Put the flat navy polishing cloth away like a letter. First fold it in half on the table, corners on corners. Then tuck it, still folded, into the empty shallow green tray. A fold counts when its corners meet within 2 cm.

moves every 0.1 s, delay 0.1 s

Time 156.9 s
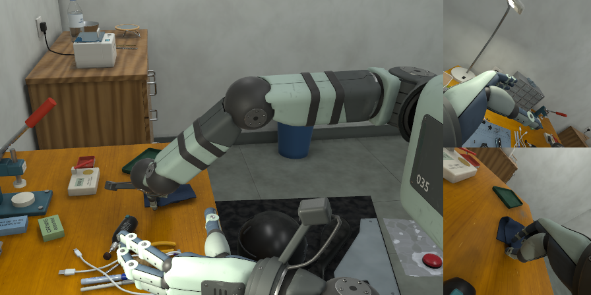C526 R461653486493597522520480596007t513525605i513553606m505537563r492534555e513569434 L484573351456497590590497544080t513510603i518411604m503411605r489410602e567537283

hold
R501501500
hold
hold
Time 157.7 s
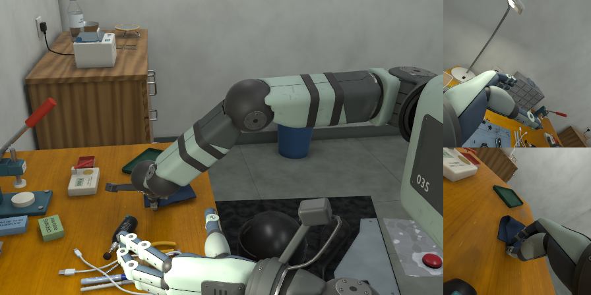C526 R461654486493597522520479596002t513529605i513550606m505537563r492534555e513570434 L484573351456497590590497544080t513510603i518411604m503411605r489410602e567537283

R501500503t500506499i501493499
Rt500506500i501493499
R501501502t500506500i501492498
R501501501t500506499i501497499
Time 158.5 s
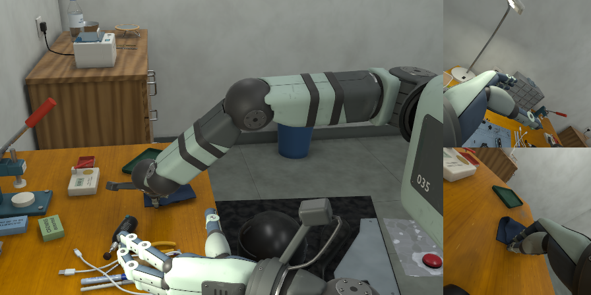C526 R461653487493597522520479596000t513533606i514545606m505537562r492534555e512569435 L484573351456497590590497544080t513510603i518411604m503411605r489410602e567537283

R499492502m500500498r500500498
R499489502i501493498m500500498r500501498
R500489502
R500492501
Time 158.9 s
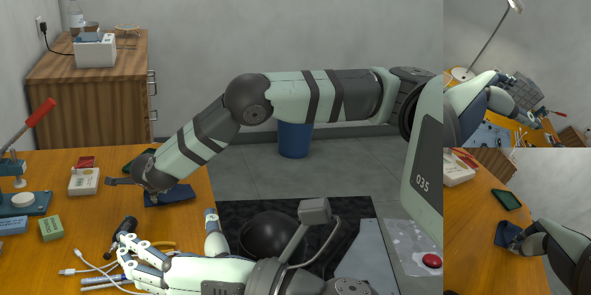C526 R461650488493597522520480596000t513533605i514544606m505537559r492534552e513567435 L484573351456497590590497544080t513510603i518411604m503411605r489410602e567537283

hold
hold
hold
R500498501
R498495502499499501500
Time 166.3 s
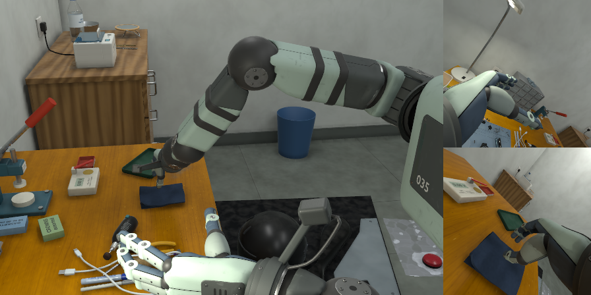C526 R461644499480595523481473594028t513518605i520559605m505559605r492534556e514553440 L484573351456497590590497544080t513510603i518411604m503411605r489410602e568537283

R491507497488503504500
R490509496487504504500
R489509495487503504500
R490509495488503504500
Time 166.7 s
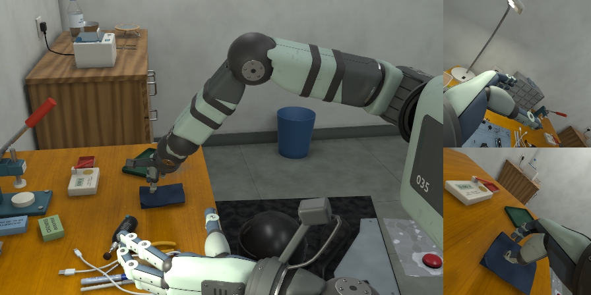C526 R457647497475597508487488598028t513518605i520559605m505560605r492534556e514552446 L484573351456497590590497544080t513510603i518411604m503411605r489410602e568537283

R494507496493502503500
R497506496497500501500
R498505495
R499505495
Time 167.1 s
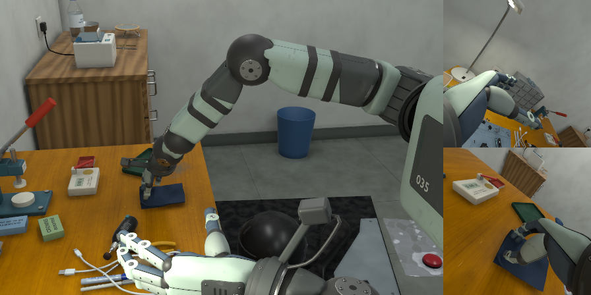C526 R454651494473596500489497599028t513518605i520559605m505560605r492534556e514554450 L484573351456497590590497544080t513510603i518411604m503411605r489410602e568537283

R499505495
R499504496
R499503497
R500501498
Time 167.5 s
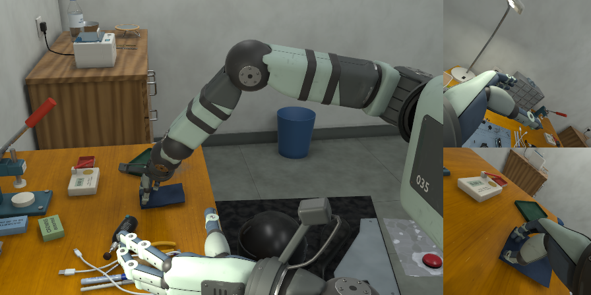C526 R453653492473596500489497599028t513519605i520559605m505560605r492534556e513556449 L484573351456497590590497544080t513510603i518411604m503411605r489410602e568537283

R500501498
hold
R501501500
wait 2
R499500501
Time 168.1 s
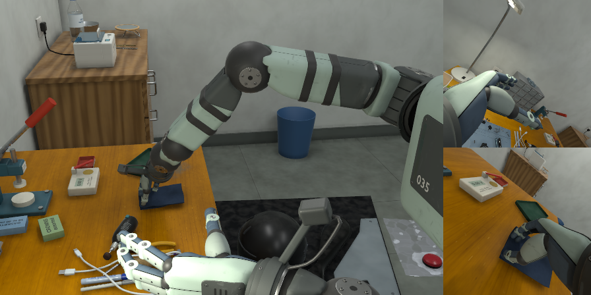C526 R452653492472596500489497599028t513519605i520559605m505560605r492534556e513557448 L484573351456497590590497544080t513510603i518411604m503411605r489410602e568537283

R496500503
R493501505
R491501506
R490500506
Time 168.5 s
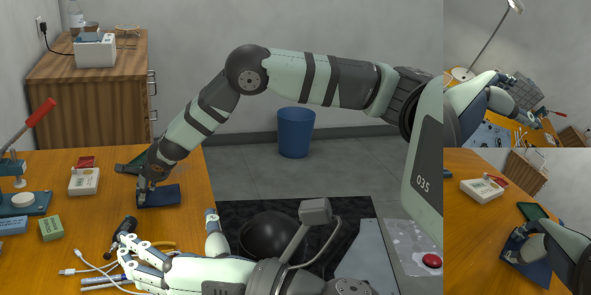C526 R450653493472596500489497599028t512519605i520559605m505559605r492534556e513558449 L484573351456497590590497544080t513510603i518411604m503411605r489410602e568537283

R490500506
R490500505
R490500505
R490500506
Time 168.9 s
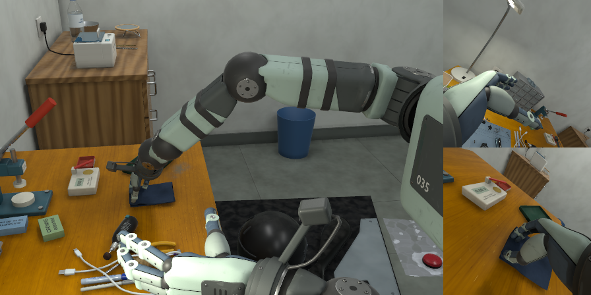C526 R445653495473596499489497599028t512519605i520559605m505559605r492534556e512562450 L484573351456497590590497544080t513510603i518411604m503411605r489410602e568537283

R490500506m499501501
R492500505
R495500503
hold
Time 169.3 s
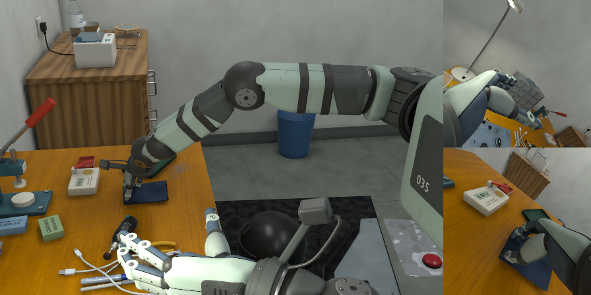C526 R441653497473596500489497599028t512519605i520559605m505559605r492534556e512566452 L484573351456497590590497544080t513510603i518411604m503411605r489410602e568537283

hold
R500501500m501501501
hold
hold
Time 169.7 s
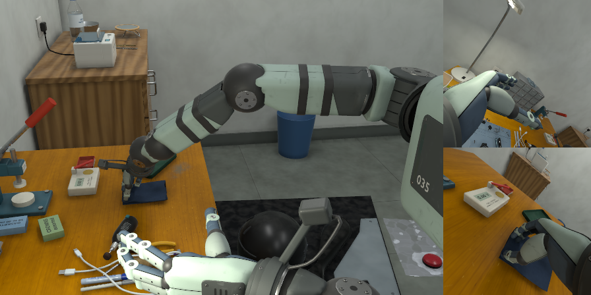C526 R441653498473596500489497599028t512519605i520559605m505559605r492534556e512568452 L485573351456497590590497544080t513510603i518411604m503411605r489410602e568537283

R501498500t501500500
R501495500m500502500
R503490502500500499500
R505485504500500498500t499500500m500500499
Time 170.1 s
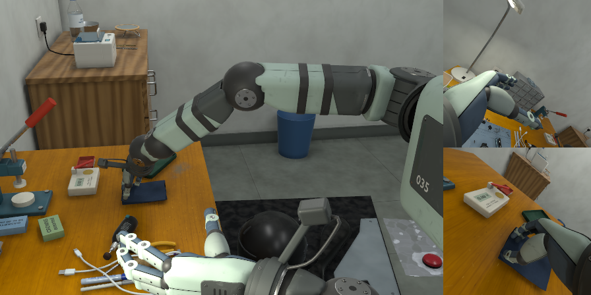C526 R441652498473596500489497599028t513519605i520559605m505560606r492534556e512567452 L484573351456497590590497544080t513510603i518411604m503411605r489410602e568537283

R510483508500499495500t499500500
R514483512500497492500
R516488516500496490500
R516493518500496490500
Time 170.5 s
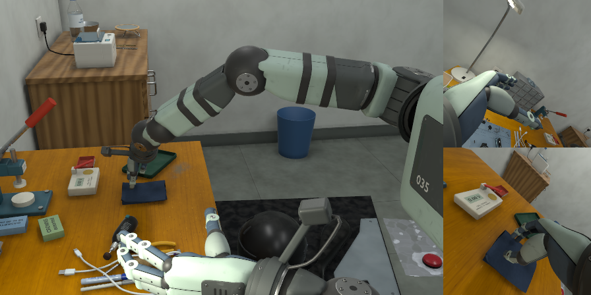C526 R445645501481598499486498599028t512519605i520559605m505560605r492534556e513560453 L484573351456497590590497544080t513510603i518411604m503411605r489410602e568537283

R513496515500497491500
R509497510501498494500
R505498505
R503499501500500499500
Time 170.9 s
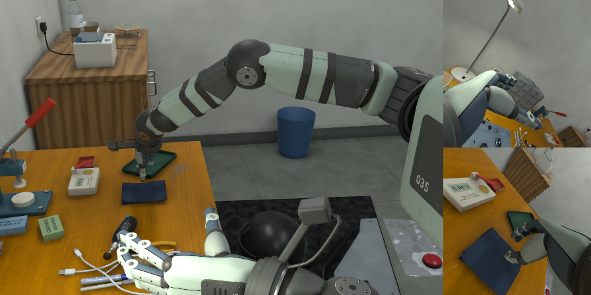C526 R450644507493600499482500598028t512519605i520559605m505560605r492534556e514558456 L484573351456497590590497544080t513510603i518411604m503411605r489410602e568537283

hold
R501499500
hold
R501503502499500499500
R501507504499499498500
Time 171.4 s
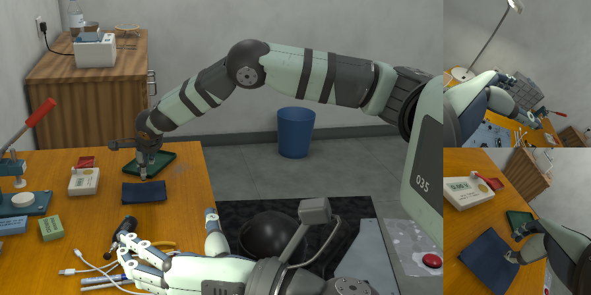C526 R450644507493600499482500598028t512519605i520559605m505560605r492534556e514557456 L484573351456497590590497544080t513510603i518411604m503411605r489410602e568537283

R501511505498499496500
R500513506497499495500
R500513505497500496500
R501510503498500498500
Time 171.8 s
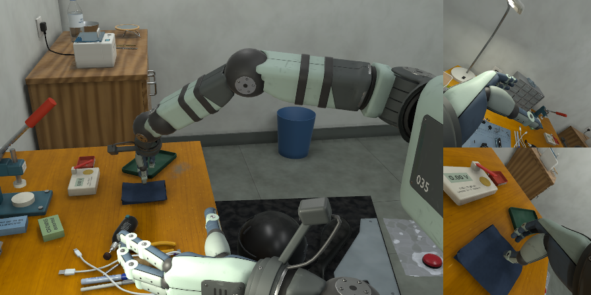C526 R450649509499600496481504598028t512519605i520559605m505560605r492534556e513563459 L484573351456497590590497544080t513510603i518411604m503411605r489410602e568537283

R501508501
R502506500
R502505500500500500500
R501503500
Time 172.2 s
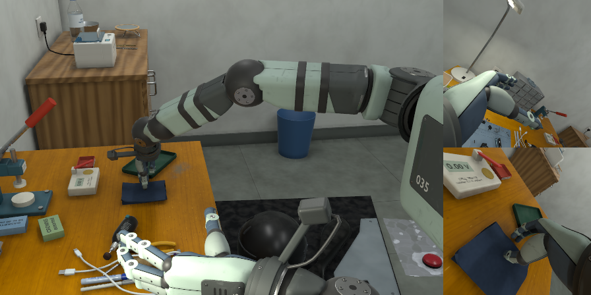C526 R450653510501600494481506598028t512519605i520559605m505560605r492534556e513568460 L484573351456497590590497544080t513510603i518411604m503411605r489410602e568537283

hold
hold
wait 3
R502499499
hold
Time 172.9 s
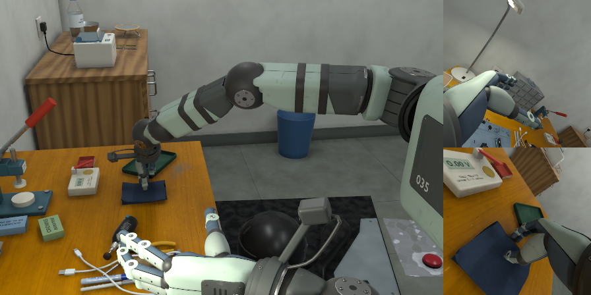C526 R450654510501600494481506598028t512519605i520559605m505560605r492534556e513569461 L484573351456497590590497544080t513510603i518411604m503411605r489410602e568537283

hold
hold
R501499499t500504500i500496500m500497500
R502500497t500505500i500494500m500495500
R502500497t500505500
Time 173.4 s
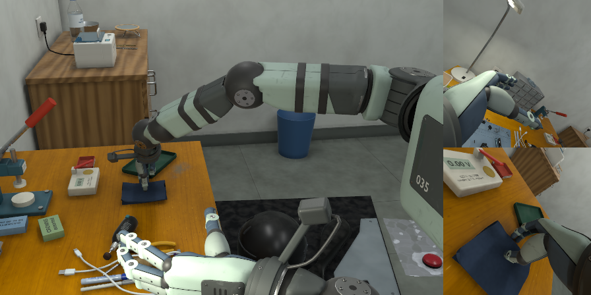C526 R450654510501600494481506598025t512520605i520558606m505559605r492534556e513569460 L484573351456497590590497544080t513510603i518411604m503411605r489410602e568537283

R502499497t500505500i500494500m500495500
R502499497t500504500i500494500m500495500
R502499497t500505500i500494500m500495500
R502499497t500505500i500494500m500495500
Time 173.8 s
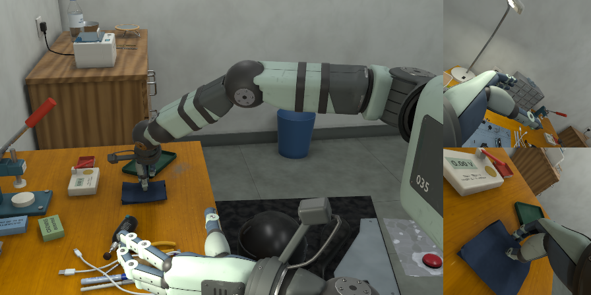C526 R451654508501600494481506598013t512526605i520550606m505553605r492534556e513568459 L484573351456497590590497544080t513510603i518411604m503411605r489410602e568537283

R502499497t500505500i500494500m500495500
R502499497t500505500i500494500m500495500
Rt500505500i500493499m500495500
R501500498t500506500i500493498m500495500
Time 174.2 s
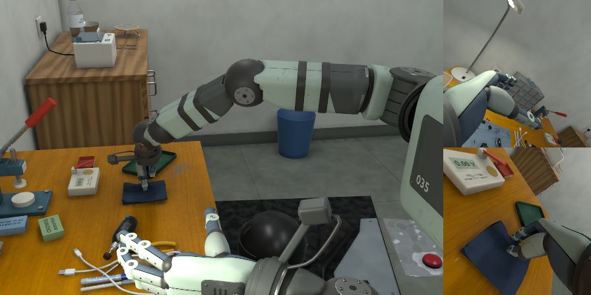C526 R451654507501600494481506598003t513530605i520545606m505547605r492534556e513567459 L484573351456497590590497544080t513510603i518411604m503411605r489410602e568537283

Rt500507500m500494500
R502500499t500504499m500494499
Ri498497499m500492499
Rt501511497i497495498m499495497r500500499
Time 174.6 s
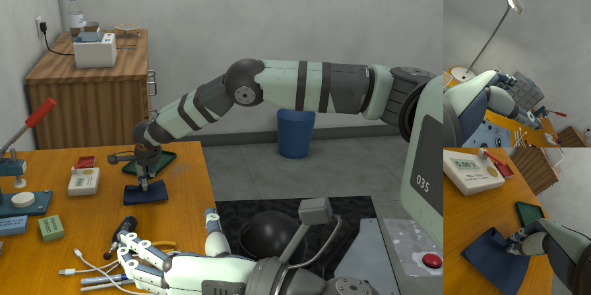C526 R451654507501600494481506598001t512530606i522543606m506545607r492534556e513567458 L484573351456497590590497544080t513510603i518411604m503411605r489410602e568537283

R501500500r500500498
R501497499r500500497
R502492499
R502486499501500500500
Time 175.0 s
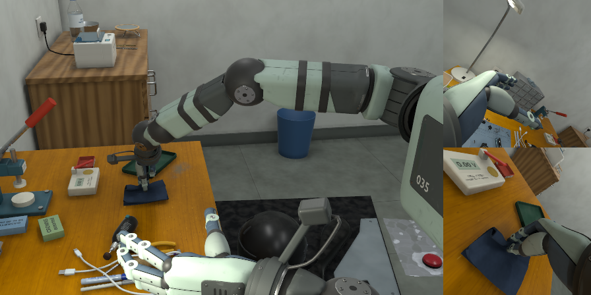C526 R451653506501600494481506598000t512531606i521543606m505545607r492534554e513567458 L484573351456497590590497544080t513510603i518411604m503411605r489410602e568537283

R502480498r500501499
R503477497501499500500r500501499
R504476498
R506473500501497500500
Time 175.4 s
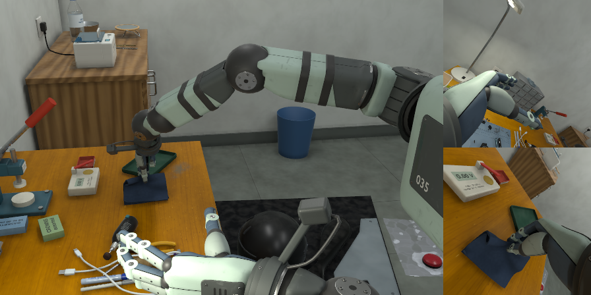C526 R452645506501600495480505598000t512531606i521544606m505545607r492535552e513560457 L484573351456497590590497544080t513510603i518411604m503411605r489410602e568537283

R508471503501495500500
R507475503501495501500
R506483502501497500500
R503491501500498500500
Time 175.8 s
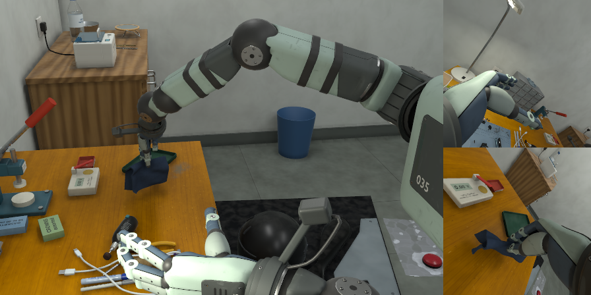C526 R454634506501600497474503596000t512531606i521544606m505545607r492535552e516548456 L485573351456497590590497544080t513510603i518411604m503411605r489410602e568537283

hold
R501500500500500500500
hold
hold
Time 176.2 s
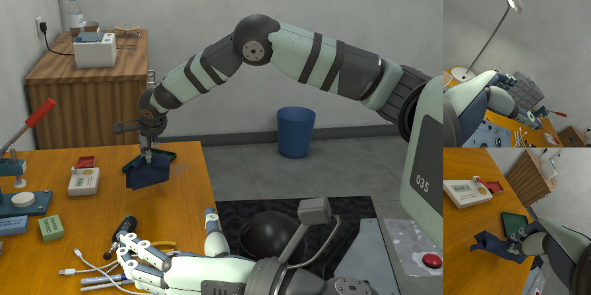C526 R454633507501600497473504596000t512531606i521544606m505545607r492535552e517546456 L484573351456497590590497544080t513510603i518411604m503411605r489410602e568537283

hold
hold
hold
hold
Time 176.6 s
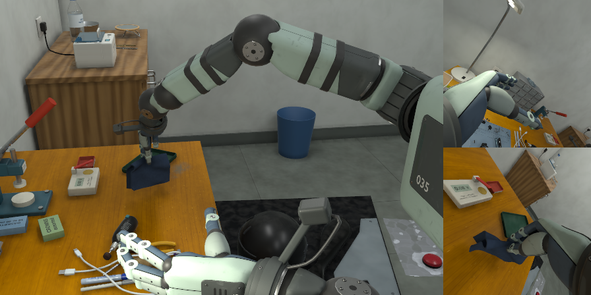C526 R454633506501600497473504596000t512531606i521544606m505545607r492535552e517546456 L484573351456497590590497544080t513510603i518411604m503411605r489410602e568537283

hold
hold
hold
hold
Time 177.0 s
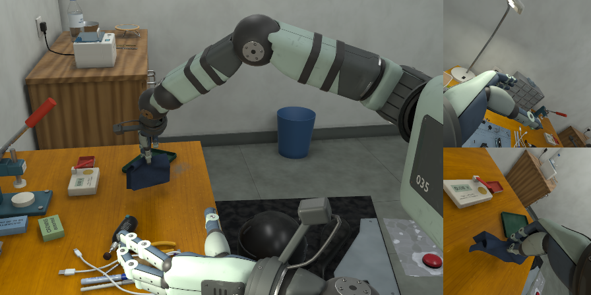C526 R454633506501600497473504596000t512531606i521544606m505545607r492535552e516546456 L484573351456497590590497544080t513510603i518411604m503411605r489410602e568537283

hold
hold
hold
hold
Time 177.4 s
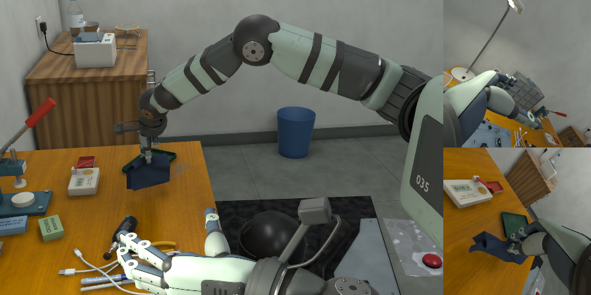C526 R454633506501600497473504596000t512531606i521544606m505545607r492535552e516546456 L484573351456497590590497544080t513510603i518411604m503411605r489410602e568537283

hold
hold
R504499504500496500500
R508499509501492500500
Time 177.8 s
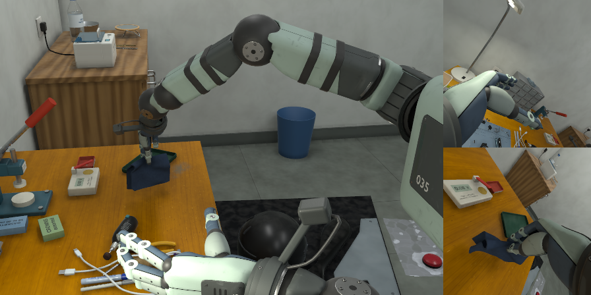C526 R454633507501600497472504596000t512531606i521544606m505545607r492535552e516546456 L484573351456497590590497544080t513510603i518411604m503411605r489410602e568537283

R513499514501487501500e504490506
R515499517501483501500e506488510
R517499519501481501500
R517499520501481501500
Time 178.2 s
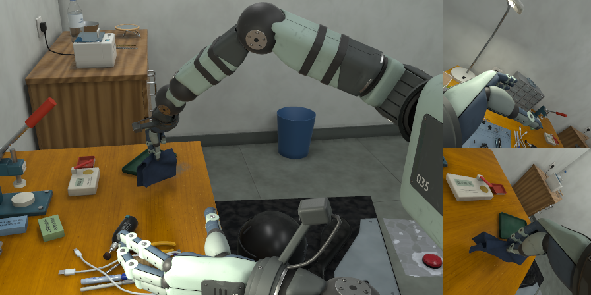C526 R459633513501600498453502588000t512531606i521544606m505545607r492535552e519542459 L484573351456497590590497544080t513510603i518411604m503411605r489410602e567537283

R517500521501481501500
R516501521501482501500
R514504523501482500500
R512507525501483500500
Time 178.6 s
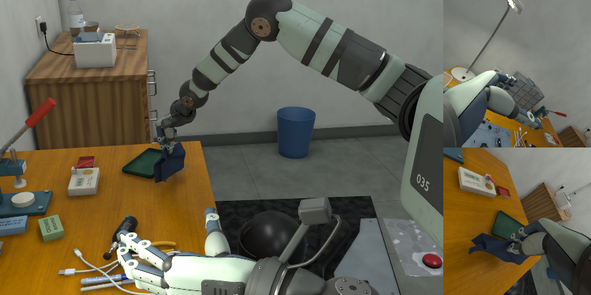C526 R466634522500600500430500572000t513531606i521544606m505545607r492535552e523538468 L484573351456497590590497544080t513510603i518411604m503411605r489410602e567537283

R510510525500484500500
R506511523500485500500
R499511518501489501500
R492511512501493502500
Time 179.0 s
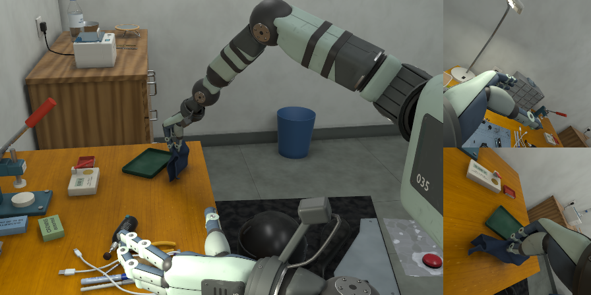C526 R469639532500600500416500554000t513531606i521544606m505545606r492535552e526543479 L484573351456497590590497544080t513510603i518411604m503411605r489410602e567537283

R485510508501496502500
R483508508501498502500
R482506507501499503500
R482505508502500504500
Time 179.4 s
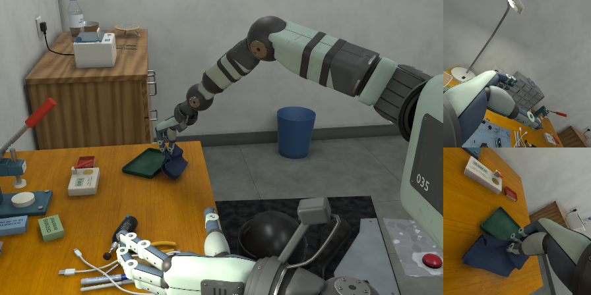C526 R462643536497600502413497549000t513531606i521544606m505545606r492535552e525552484 L484573351456497590590497544080t513510603i518411604m503411605r489410602e567537283

R482504508502500504500
R483504507502500504500
R483504506503500505500
R484504506503500505500
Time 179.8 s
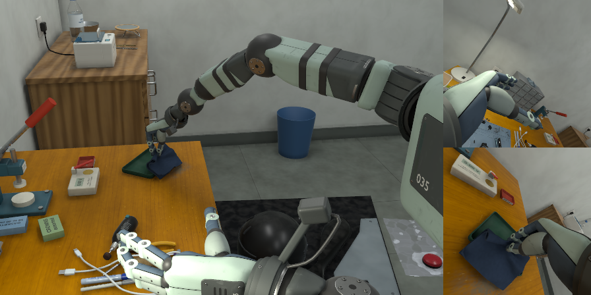C526 R454645540492600505413491548000t513531606i521544606m505545606r492535552e525561487 L484573351456497590590497544080t513510603i518411604m503411605r489410602e567537283

R485504506502500505500
R486504506502500505500
R489505505503500505500
R492505503503500504500
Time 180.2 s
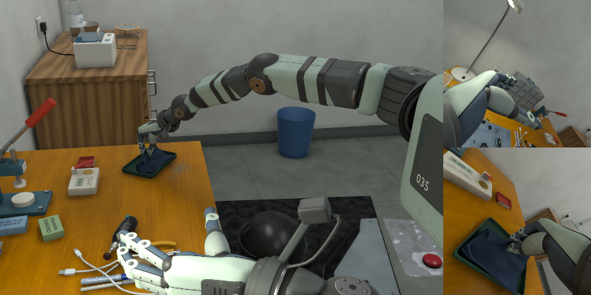C526 R447648543485599508414483548000t513532606i521544606m505545606r492535552e525572489 L484573351456497590590497544080t513510603i518411604m503411605r489410602e567537283

R496505501
R501504499501500502500
R503502498
R503501498
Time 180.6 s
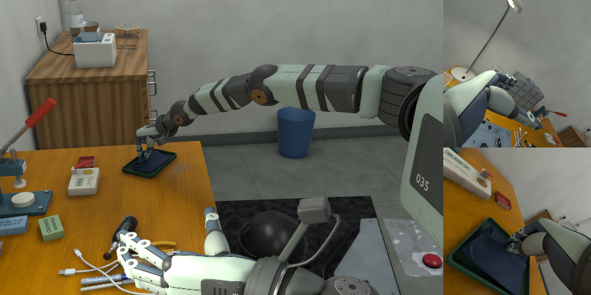C526 R445650544482598510415479548000t513532606i521544606m505545606r492535552e526578489 L484573351456497590590497544080t513510603i518411604m503411605r489410602e567537283

hold
hold
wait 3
R502498498
hold
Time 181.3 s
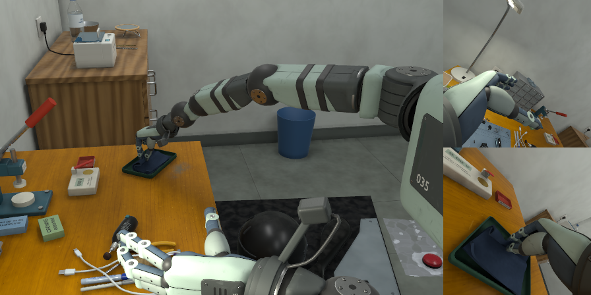C526 R445651544482598510415479548000t513532606i521544606m505545606r492535552e526578489 L484573351456497590590497544080t513510603i518411604m503411605r489410602e567537283

hold
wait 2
Rt499505499i499498500m500500499
R502498498t499495499i500508500m500509499r500499502
Rt499488499i499512500m500514499r500499503
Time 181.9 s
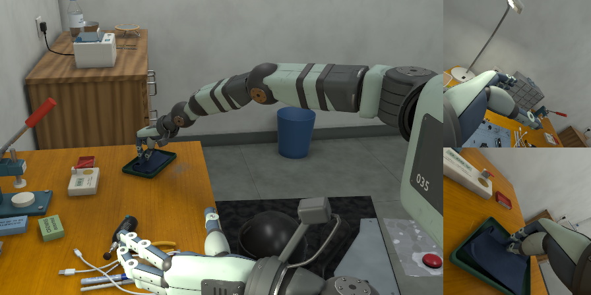C526 R446651544482598510415479548001t513531606i521545606m505546606r492535552e526578489 L484573351456497590590497544080t513510603i518411604m503411605r489410602e567537283

R501498499t500487498i500516500m500514499r500499503
Rt500490499i499511499m500509500
Rm500503500
Ri499501499
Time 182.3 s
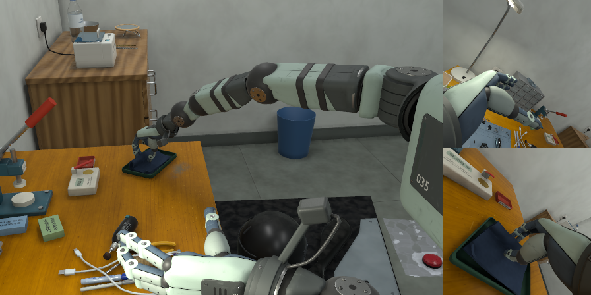C526 R445651544482598511415479548027t513520604i520559606m505560605r492534555e526577489 L484573351456497590590497544080t513510603i518411604m503411605r489410602e567537283

hold
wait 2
R502498499
R502497499
R502496498
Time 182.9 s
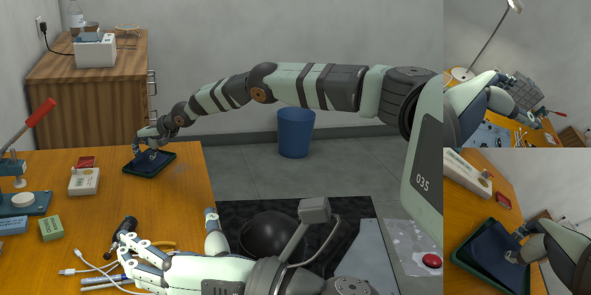C526 R446651544482598510415479548028t513519605i520560605m505560605r492534555e526577489 L484573351456497590590497544080t513510603i518411604m503411605r489410602e567537283

R502496498
R503493498
R504491498
R506486497
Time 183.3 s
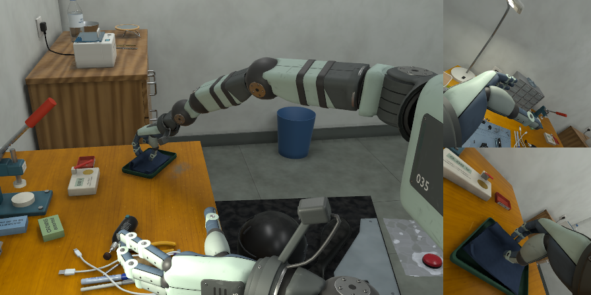C526 R446649543482598510415479548028t513519605i520560605m505560605r492534555e525574488 L484573351456497590590497544080t513510603i518411604m503411605r489410602e567537283

R510482496
R516481493
R521482491
R522485490
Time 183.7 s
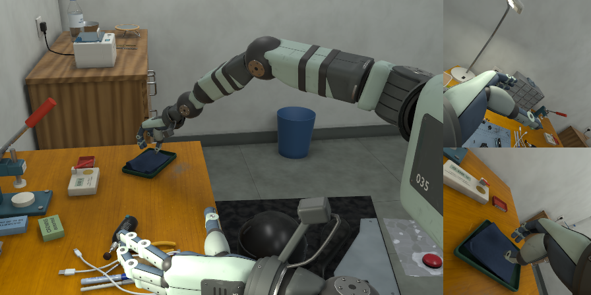C526 R451642541481598510415479548028t513519605i520560605m505560605r492534555e524563487 L484573351456497590590497544080t513510603i518411604m503411605r489410602e567537283

R520489491
R512494495
R504497498
R501499499
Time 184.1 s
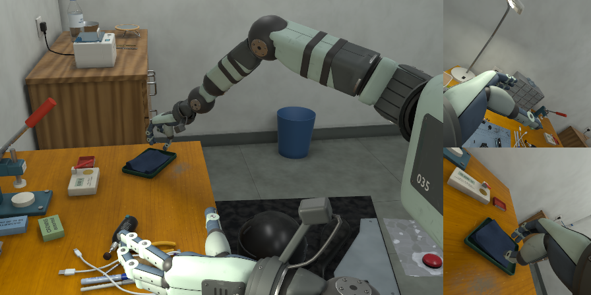C526 R457638538481598511415479548028t513519605i520560605m505560605r492534555e525552485 L485573351456497590590497544080t513510603i518411604m503411605r489410602e567537283

hold
R501499500
R501498503501499501500
R502498507502497502500
